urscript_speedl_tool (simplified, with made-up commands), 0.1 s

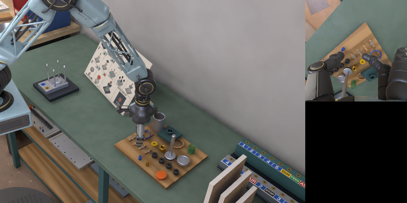R 47 1076 1148, -1 100 1, -7 -1 100, 53, tips 0 -48 176, 30 119 162, 0 28 178, -30 119 162. Camera 1187, 6 61 79, 100 -10 0

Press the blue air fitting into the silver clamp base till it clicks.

speedl(in_tool([-0.034, -0.125, 0.088, 0.06, 0.00, 0.25]), a=5)
rq_move(192)
set_thumb([0.000, 0.030, 0.000])
set_index([0.000, 0.000, 0.000])
set_middle([0.000, -0.025, 0.001])
set_ring([0.000, 0.000, 0.000])
